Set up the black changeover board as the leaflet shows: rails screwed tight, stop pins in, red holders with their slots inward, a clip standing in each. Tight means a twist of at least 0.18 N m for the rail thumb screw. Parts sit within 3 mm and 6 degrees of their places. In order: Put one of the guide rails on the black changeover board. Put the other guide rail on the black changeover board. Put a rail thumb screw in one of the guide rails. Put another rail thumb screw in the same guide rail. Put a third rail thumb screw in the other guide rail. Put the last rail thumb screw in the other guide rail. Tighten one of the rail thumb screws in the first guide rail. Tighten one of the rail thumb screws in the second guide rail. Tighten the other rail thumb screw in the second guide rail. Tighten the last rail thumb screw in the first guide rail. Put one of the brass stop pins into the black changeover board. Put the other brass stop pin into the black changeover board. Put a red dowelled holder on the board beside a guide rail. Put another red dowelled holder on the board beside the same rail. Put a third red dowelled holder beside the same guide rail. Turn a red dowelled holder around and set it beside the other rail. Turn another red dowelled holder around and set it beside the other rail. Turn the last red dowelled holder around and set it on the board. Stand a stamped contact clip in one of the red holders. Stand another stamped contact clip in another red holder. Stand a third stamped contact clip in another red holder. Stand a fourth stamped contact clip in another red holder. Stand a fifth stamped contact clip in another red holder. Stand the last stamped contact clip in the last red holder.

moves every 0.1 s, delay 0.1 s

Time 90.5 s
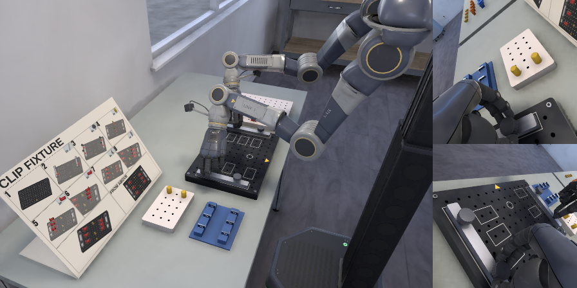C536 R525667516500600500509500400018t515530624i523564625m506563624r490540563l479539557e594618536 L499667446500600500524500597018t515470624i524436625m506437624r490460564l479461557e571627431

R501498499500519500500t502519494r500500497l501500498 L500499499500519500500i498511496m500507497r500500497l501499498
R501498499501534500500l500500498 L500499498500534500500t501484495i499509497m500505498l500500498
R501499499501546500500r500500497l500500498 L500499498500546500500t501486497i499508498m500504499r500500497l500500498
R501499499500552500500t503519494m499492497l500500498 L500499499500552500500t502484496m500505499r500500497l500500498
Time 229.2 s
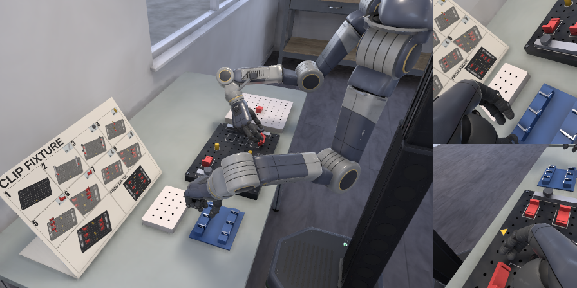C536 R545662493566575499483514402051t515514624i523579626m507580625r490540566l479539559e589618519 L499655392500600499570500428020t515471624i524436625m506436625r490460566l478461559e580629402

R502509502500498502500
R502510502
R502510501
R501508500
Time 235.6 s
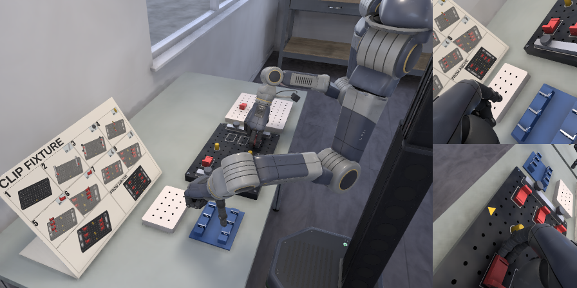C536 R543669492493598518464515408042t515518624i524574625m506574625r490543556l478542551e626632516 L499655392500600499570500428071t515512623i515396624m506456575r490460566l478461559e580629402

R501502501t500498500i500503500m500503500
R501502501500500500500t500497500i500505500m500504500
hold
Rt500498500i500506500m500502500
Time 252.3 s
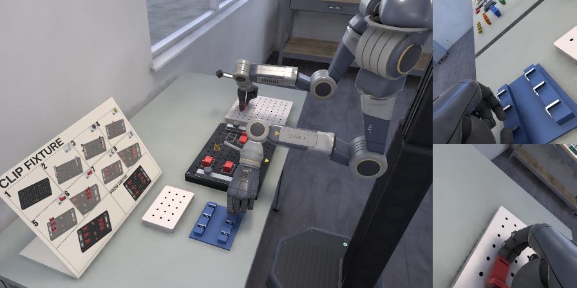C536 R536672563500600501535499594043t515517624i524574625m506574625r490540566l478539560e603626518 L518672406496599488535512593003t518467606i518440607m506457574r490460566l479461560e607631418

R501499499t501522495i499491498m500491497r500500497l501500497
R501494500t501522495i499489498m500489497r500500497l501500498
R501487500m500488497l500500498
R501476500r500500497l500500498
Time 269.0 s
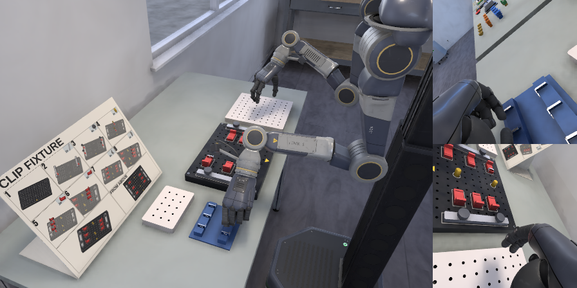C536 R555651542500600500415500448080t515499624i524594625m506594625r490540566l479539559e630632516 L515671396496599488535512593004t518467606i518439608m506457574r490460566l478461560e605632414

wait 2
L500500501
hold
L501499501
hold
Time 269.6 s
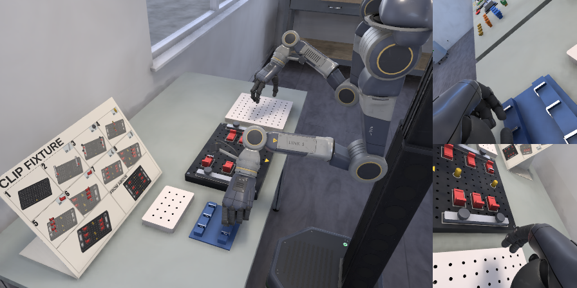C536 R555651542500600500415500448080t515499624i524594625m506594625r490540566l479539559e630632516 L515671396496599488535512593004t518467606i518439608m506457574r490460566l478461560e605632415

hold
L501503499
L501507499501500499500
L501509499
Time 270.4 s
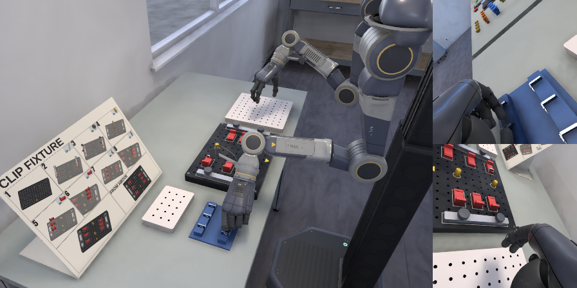C536 R555651542500600500415500448080t515499624i524594625m506594625r490540566l479539559e630632516 L515676396497599489535511593004t518467606i518439608m506457574r490460566l478461560e605632415

Lt500500501
Lt500501502
Lt500497502i500504500
Li500505500
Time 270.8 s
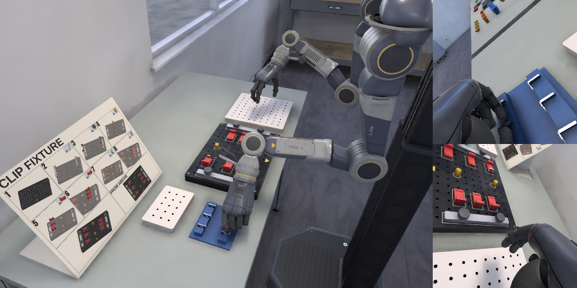C536 R556651542500600500415500448080t515499624i524594625m506594625r490540566l479539559e630632516 L515676396496599489535511593003t517466605i518439608m506457574r490460566l478461560e605632415

Lt500497501i500505500
Lt500498501i501505500
Li501505500
hold
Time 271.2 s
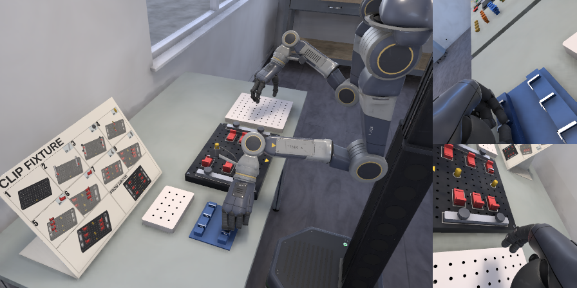C536 R556651542500600500415500448080t515499624i524594625m506594625r490540566l479539559e630632516 L515676396496599489535511593000t517462606i519446608m506457574r490460566l478461560e605632415

Lt500502500i500501499
Lt500501499i500501498m500500498r500499498l501499498
Lm500500497r500500497
Lt500499500i500503499m500500497l501500497
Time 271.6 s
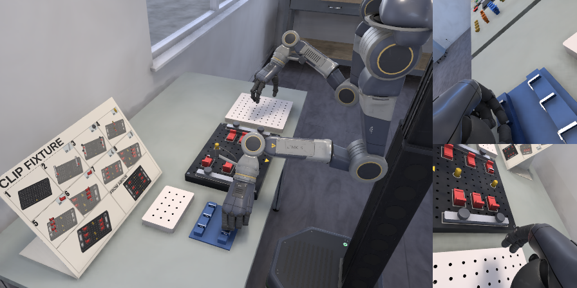C536 R555651542500600500415500448080t515499624i524594625m506594625r490540566l479539559e630632516 L515677396496599489535511593000t517462605i519447607m506457572r490460564l479460558e605632415

L501497500i500502500m500500497r500500497l500500498
L501491500l500500498
L501484500m500499498
L501477501r499499499l500499499
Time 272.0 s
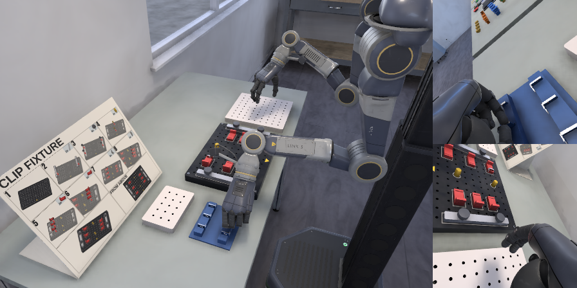C536 R555651542500600500415500448080t515499624i524594625m506594625r490540566l479539559e630632516 L515674396496599489535511593000t517463606i519448608m507457570r491460561l479460556e605632415

L501469507499500501500t501498499
L501465516
L502475530498499500500
L503490543497498501500
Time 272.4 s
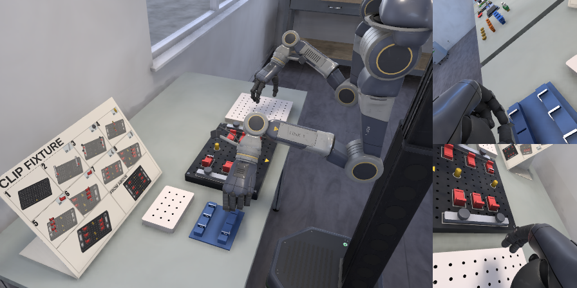C536 R555651542500600500415500448080t515499624i524594625m506594625r490540566l479539559e630632516 L515661401495599488535513593000t518462605i519448608m507456569r490459561l478460555e603632415

R501500500 L503498550497498501500
L503500551497498501500
L503500550497498501500
L503500548497498501500
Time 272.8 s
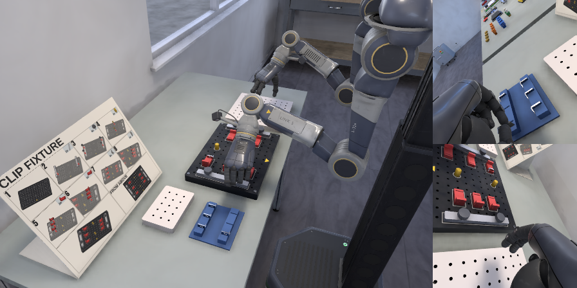C536 R555651542500600500415500448080t515499624i524594625m506594625r490540566l479539559e630632516 L516660423494598483532518593000t518462605i519448608m507456569r490459561l478460555e594632416

L502500541498498500500
L502500532499499500500e487497522
L502500528499499500500e498497529
L502500533498499500500e500494535
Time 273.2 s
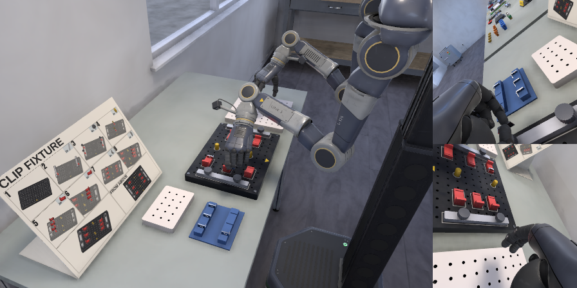C536 R555651542500600500415500448080t515499624i524594625m506594625r490540566l479539559e630632516 L517660442493597479529522593000t518462605i519448608m507456569r490459561l478460555e585631427

L503502541498498501500e499490541
L503508540498499501500e498490537
L503518528
L501522514500500500500
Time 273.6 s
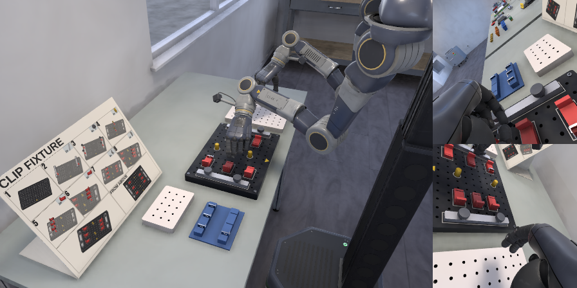C536 R556651542500600500415500448080t515499624i524594625m506594625r490540566l479539559e630632516 L518664458493597475527526593000t518462605i519448608m507456569r490459561l478460555e585627441

L501518504
L501511499
hold
hold
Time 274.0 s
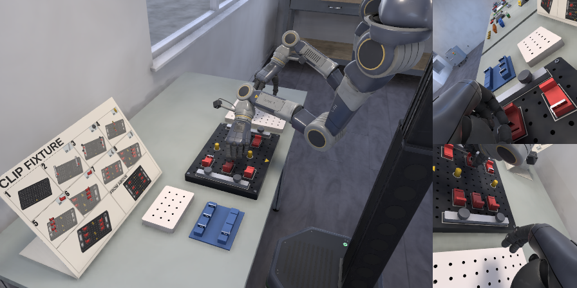C536 R556651542500600500415500448080t515499624i524594625m506594625r490540566l479539559e630632516 L518670459493597475527526593000t518462605i519448608m507456569r490459561l478460555e584627442

L500500500
hold
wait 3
L501499498
hold
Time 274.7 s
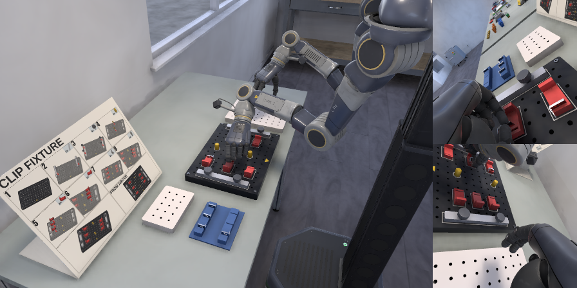C536 R556651542500600500415500448080t515499624i524594625m506594625r490540566l479539559e630632516 L517670459493597475527525593000t518462605i519448608m507456569r490459561l478460555e584627442

hold
hold
L501502499499500501500
L502504500
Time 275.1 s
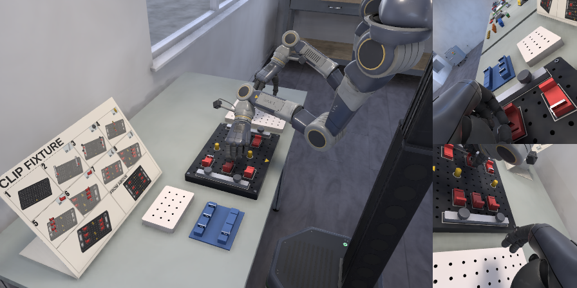C536 R556651542500600500415500448080t515499624i524594625m506594625r490540566l479539559e630632516 L517670459493597475527526593000t518462605i519448608m507456569r490459561l478460555e584627442

L502504500
L501503500
L500503499
L500503499
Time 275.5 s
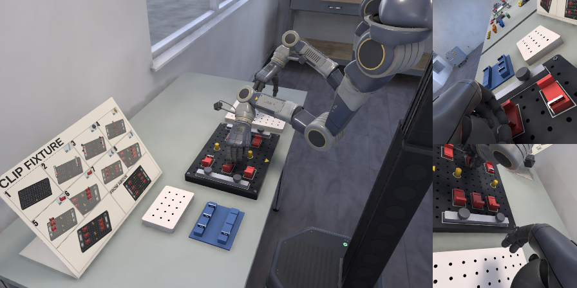C536 R556651542500600500415500448080t515499624i524594625m506594625r490540566l479539559e630632516 L518672459492596474527527593000t518462605i519448608m507456569r490459561l478460555e584627442

hold
hold
hold
L500501499
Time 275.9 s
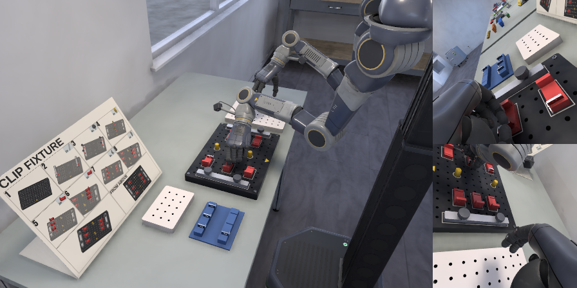C536 R556651542500600500415500448080t515499624i524594625m506594625r490540566l479539559e630632516 L518672459492596475527527593000t518462605i519448608m507456569r490459561l478460555e584627442

hold
Lt500499500i500501500
L501500499t500501500i500499500
Lt500503500i500498500
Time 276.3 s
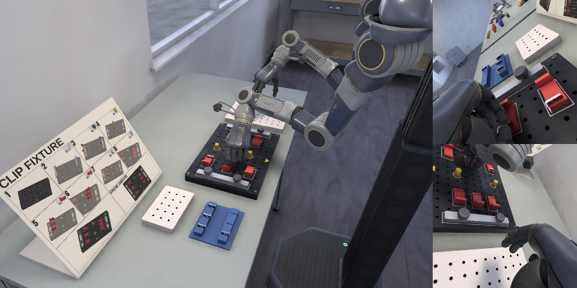C536 R556651542500600500415500448080t515499624i524594625m506594625r490540566l479539559e630632516 L517673459492596475527527593000t518462605i519447608m507456569r490459561l478460555e584627442

Lt500504500i500496499
Lt500505502i499496500
Lt500503500
Lt500503500
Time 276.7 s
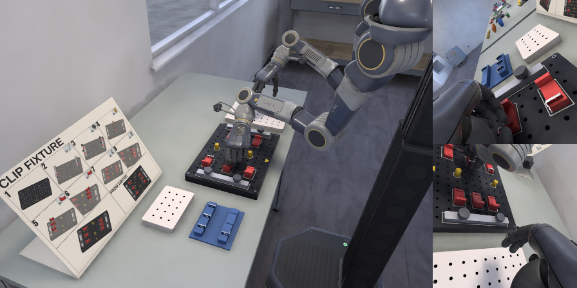C536 R556651542500600500415500448080t515499624i524594625m506594625r490540566l479539559e630632516 L518673459492596475527527593002t518466606i519443608m507456569r490459561l478460555e584627442

L501499499i500499500
L501494499t500500501i500497500m500500502r500500502l500500501
L501487499t500498501l500500502
L500479495m500500502
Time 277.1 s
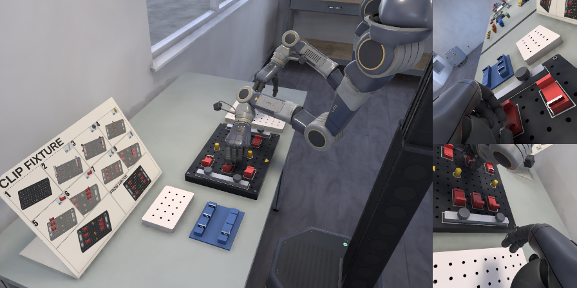C536 R556651542500600500415500448080t515499624i524594625m506594625r490540566l479539559e630632516 L518670459492596475527527593004t518467606i518440608m507456570r490459562l478460556e584627442

L500475488500501500500t500499500m500501504r500500502l500500502
L499481473501501500500r500500502
L497489458502501499500r500500502
L496495450503501499500r500500502l501501501
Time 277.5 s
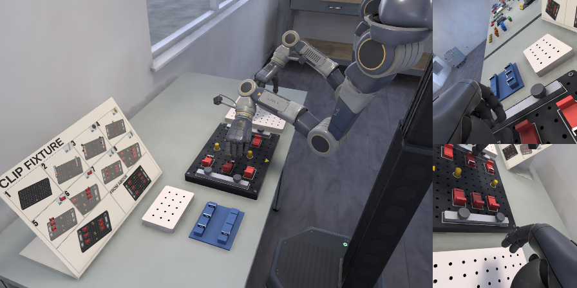C536 R556651542500600499415500448080t515499624i524594625m506594625r490540566l479539559e630632516 L517662451492597476528525593003t518466606i518440608m507457574r490459564l478460558e586628437

L496498449503501499500
L496500449502502499500
L496500450502502500500l500501501
L497499450502501500500
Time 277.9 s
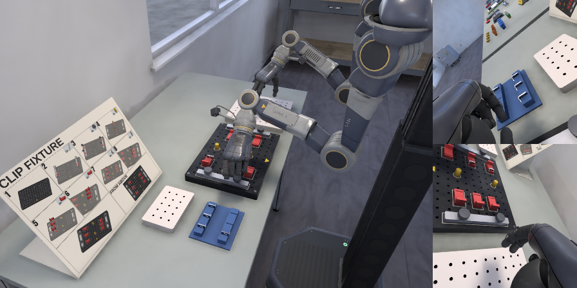C536 R556651542500600500415500448080t515499624i524594625m506594625r490540566l479539559e630632516 L515662428494598481531520593003t518466606i518440608m507457574r490459566l479460559e592632425

L497499450503501499500
L496500450503502499500
L496500450502502500500
L497500451502501500500
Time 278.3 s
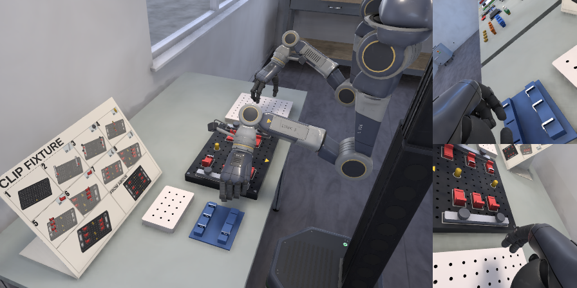C536 R556651542500600500415500448080t515499624i524594625m506594625r490540566l479539559e630632516 L513662406495599485534516593003t518466606i518440608m507457574r490459566l478461560e598632417

L497502453502501500500
L498512464501501500500
L499521476501501500500
L500521488
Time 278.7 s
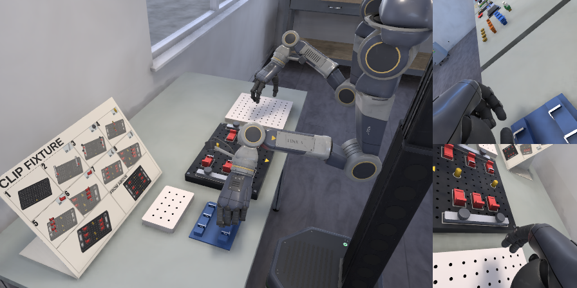C536 R556651542500600500415500448080t515499624i524594625m506594625r490540566l479539559e630632516 L511666388496599488535513593003t518466606i518440608m507457574r490459566l478461560e601632416

L501515497
L501508501
hold
hold
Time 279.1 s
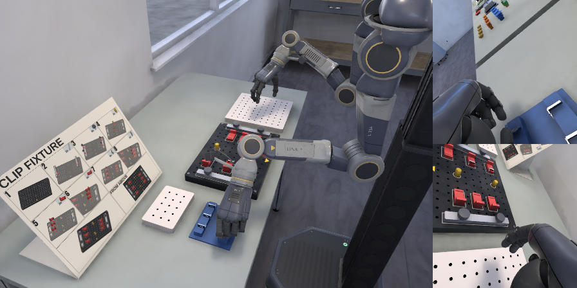C536 R555651542500600500415500448080t515499624i524594625m506594625r490540566l479539559e630632516 L511671387496599489535512593003t518466606i518440608m507457574r490459566l478461560e602632415

hold
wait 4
L501503501
L501506502
L501508502
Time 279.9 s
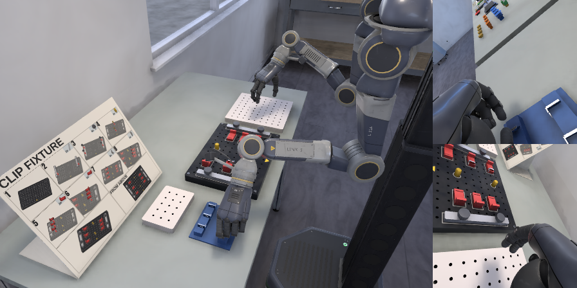C536 R556651542500600500415500448080t515499624i524594625m506594625r490540566l479539559e630632516 L511672387496599488535512593003t518466606i518440608m507457574r490459566l478461560e602632415

L501509501
L501508500
L501507499
hold
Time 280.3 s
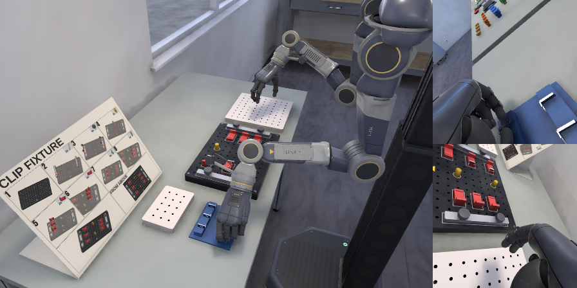C536 R556651542500600500415500448080t515499624i524594625m506594625r490540566l479539559e630632516 L511676387495599488535512593003t517466606i518440608m507457574r490459566l478461560e603632415

hold
Lt500497501i500504500
Lt500496501i500505500
Li500505500
Li501505500
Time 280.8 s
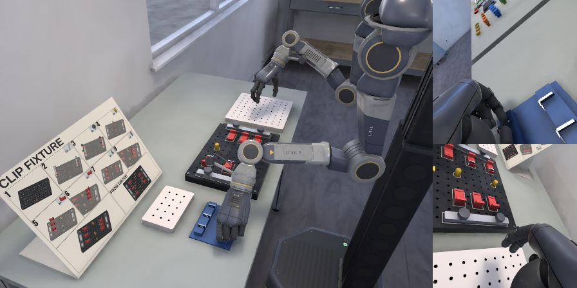C536 R556651542500600500415500448080t515499624i524594625m506594625r490540566l479539559e630632516 L511676387495599489535512593000t517463606i518443608m507457574r490459566l478461560e603632415

Lt500499501i501505500
hold
Lt500502500i500501499l501500499
Lt500501499i500501498m500500498r500500498l501499498
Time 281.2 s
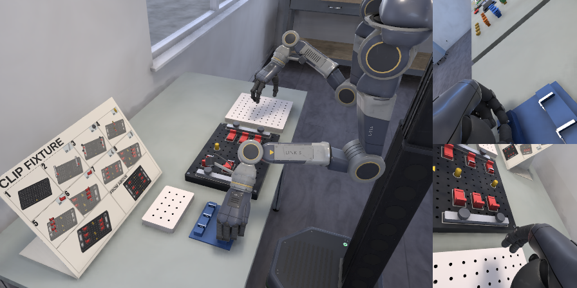C536 R556651542500600500415500448080t515499624i524594625m506594625r490540566l479539559e630632516 L511676387495599488535512593000t518462606i519447609m507457574r490459566l478461560e603632415

Lt500499499i500503498m500500497r500500497l501500497
Lm500500497
Lm500500497r500500497l500500498
hold
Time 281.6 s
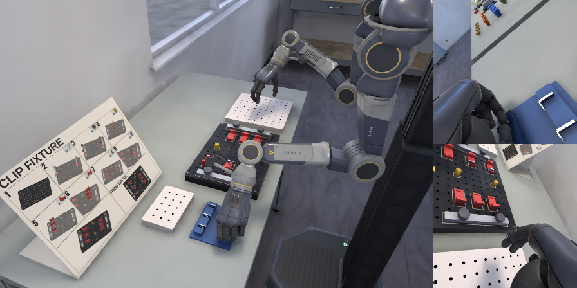C536 R555651542500600500415500448080t515499624i524594625m506594625r490540566l479539559e630632516 L511677387495599489535512593000t518462605i519447608m507457571r490459563l479461557e603632415

Lm500499498r500499498l500499499
Ll500499499
L501496500
L502491500
L501482500
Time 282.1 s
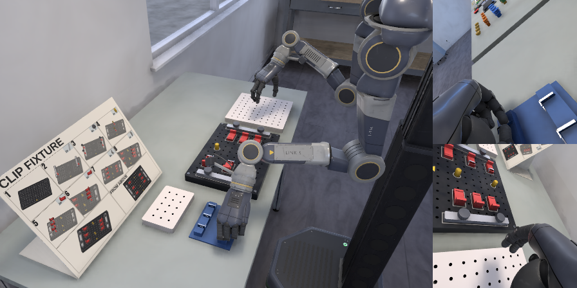C536 R555651542500600500415500448080t515499624i524594625m506594625r490540566l479539559e630632516 L511676387496599488535512593000t518462606i519447608m507456569r490459561l478460555e603632415

L501474502
L504466510
L509465521499499500500
L514478535498499501500
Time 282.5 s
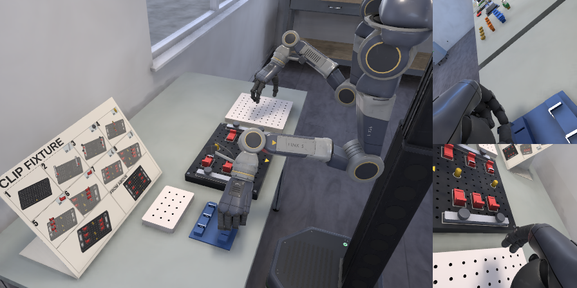C536 R555651542500600500415500448080t515499624i524594625m506594625r490540566l479539559e630632516 L512665389495599489535512593000t518462606i519448608m507456569r490459561l478460555e602632415

L517492546497498501500
L519499550497498501500
L519501551497498500500
L519501551497498500500
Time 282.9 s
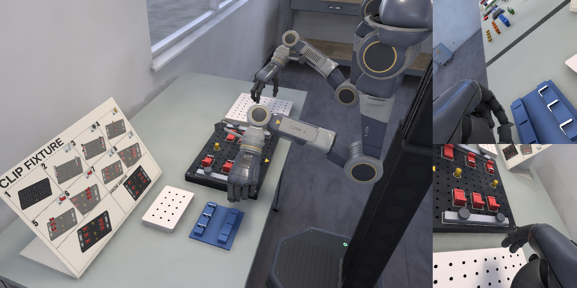C536 R556651542500600500415500448080t515499624i524594625m506594625r490540566l479539559e630632516 L519659407494599484533517593000t517462606i519448608m507456569r490459561l478460555e602632413

L518500549497498501500
L513500534
L508500518
L506501511500499499500
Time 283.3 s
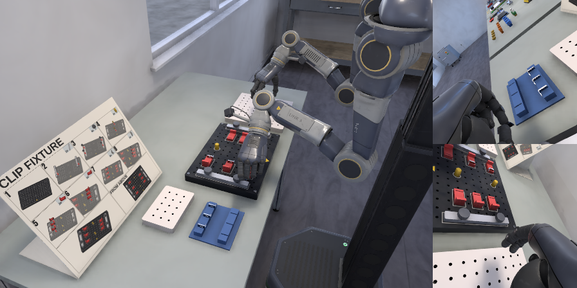C536 R555651542500600500415500448080t515499624i524594625m506594625r490540566l479539559e630632516 L526659427493598480530521593000t517462606i519448608m507456569r490459561l478460555e598632415

L505501511t500497499i500502500
L503499511e499500509
L502499511499500501500e503499513
L505500511e506499515
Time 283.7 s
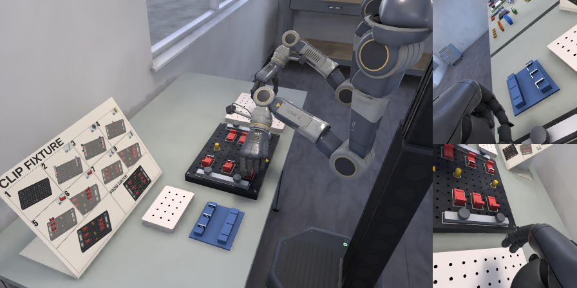C536 R556651542500600500415500448080t515499624i524594625m506594625r490540566l479539559e630632516 L527659432494598480529521593000t517462606i519448609m507456569r490459561l478460555e597632418

L506501510e506499513
L506500511500499500500e503499512
L509500522499498500500e506497524
L514501537497498501500e512493540
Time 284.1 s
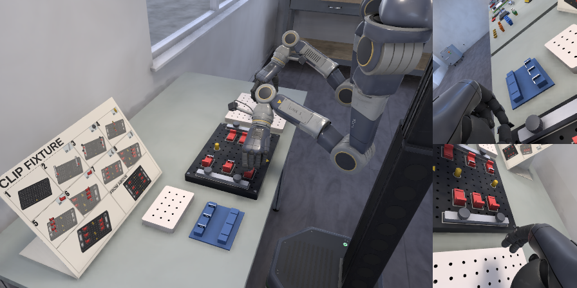C536 R556651542500600500415500448080t515499624i524594625m506594625r490540566l479539559e630632516 L530659438493597478528523593000t517462606i519447609m507456569r490459561l478460555e600631427

L515509538e515490539
L512520528498499500500e514491529
L507523514e510493519
L502518504e508495511
